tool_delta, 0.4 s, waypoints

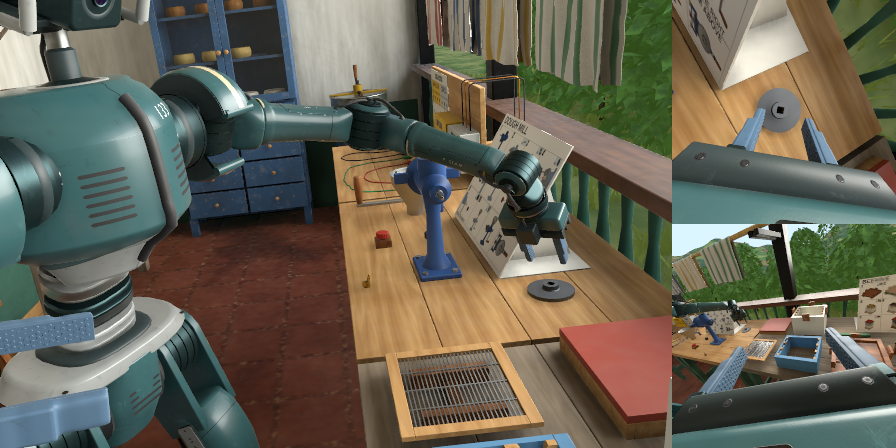R -195 203 356, 89 14 42, 43 -1 -90, 110. L 346 473 1063, 34 89 32, 79 -8 -61, 52. Base. Camera 560, -4 33 94, 99 11 0

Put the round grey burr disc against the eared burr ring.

L491496562509506501500 B500500500
